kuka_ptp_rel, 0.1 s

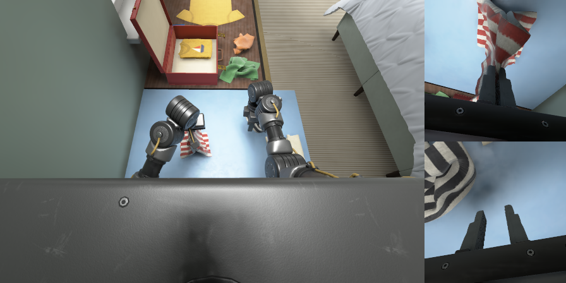R joints 23 -5 -3 72 -12 -105 -68, 516 -182 886, -17 0 -99, -98 9 17, 30. L joints 8 -2 -28 114 -13 -110 46, 439 81 999, 26 -1 -97, -9 100 -3, 3. Torso joints 946. Base. Head 0 66. Camera 110 0 1618, 41 0 -91, 0 -100 0

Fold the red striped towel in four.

L: PTP_REL {A1 0.19, A2 0.41, A3 0.90, A4 1.57, A5 0.58, A6 -0.33, A7 0.62}
L: GRIP(1.0)
